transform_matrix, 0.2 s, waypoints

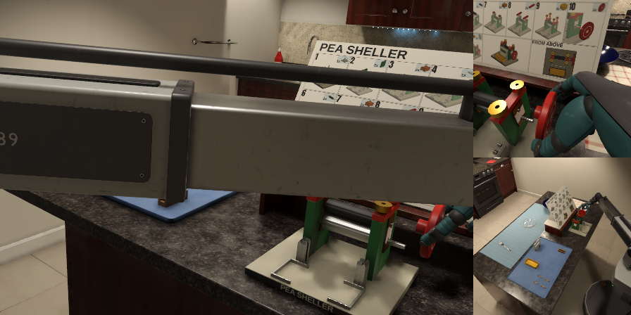R 717 -327 118, -12 59 -80, 98 19 -1, 76, tips 15 1 122, 24 94 122, 5 91 123, -8 28 70, -16 29 62. Base. Camera 88 -541 381, 67 69 -29, 73 -68 7
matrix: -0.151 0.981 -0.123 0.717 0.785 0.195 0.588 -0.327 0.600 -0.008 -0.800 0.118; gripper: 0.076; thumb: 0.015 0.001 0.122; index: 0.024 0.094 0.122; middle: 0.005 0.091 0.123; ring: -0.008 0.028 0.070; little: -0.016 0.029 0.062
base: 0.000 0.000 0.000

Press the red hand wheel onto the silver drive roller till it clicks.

matrix: -0.152 0.981 -0.119 0.718 0.789 0.193 0.583 -0.329 0.595 -0.006 -0.804 0.084; gripper: 0.061; thumb: 0.017 0.031 0.120; index: 0.023 0.082 0.123; middle: 0.006 0.080 0.122; ring: -0.008 0.028 0.067; little: -0.015 0.029 0.064
